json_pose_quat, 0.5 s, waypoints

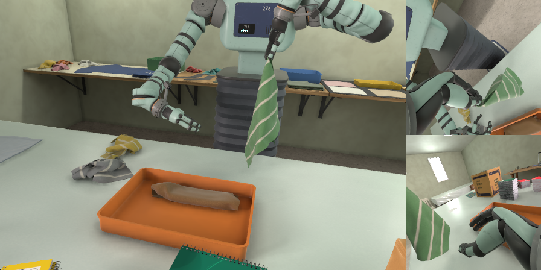R 480 -141 179, -40 79 -46, 89 46 0, 40, tips 13 13 105, 18 66 106, 3 66 106. L 390 71 397, 51 -20 -83, 85 25 46, 0, tips 12 -37 104, 18 -40 105, 4 -39 105. Base. Camera 1283 77 470, -90 -22 -37, -25 97 3
{"right": {"position": [0.480, -0.141, 0.179], "rotation": [0.444, -0.445, -0.728, -0.272], "gripper": 0.040, "thumb": [0.013, 0.013, 0.105], "index": [0.018, 0.066, 0.106], "middle": [0.003, 0.066, 0.106]}, "left": {"position": [0.390, 0.071, 0.397], "rotation": [0.275, 0.604, 0.743, 0.086], "gripper": 0.000, "thumb": [0.012, -0.037, 0.104], "index": [0.018, -0.040, 0.105], "middle": [0.004, -0.039, 0.105]}, "base": [0.000, 0.000, 0.000]}

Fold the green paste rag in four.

{"right": {"position": [0.489, -0.130, 0.181], "rotation": [0.448, -0.425, -0.742, -0.261], "thumb": [0.012, 0.013, 0.105]}, "left": {"position": [0.386, 0.072, 0.397], "rotation": [0.269, 0.716, 0.628, 0.142], "thumb": [0.018, -0.070, 0.085], "index": [0.014, -0.017, 0.091], "middle": [0.004, -0.028, 0.099]}, "base": [0.000, 0.000, 0.001]}
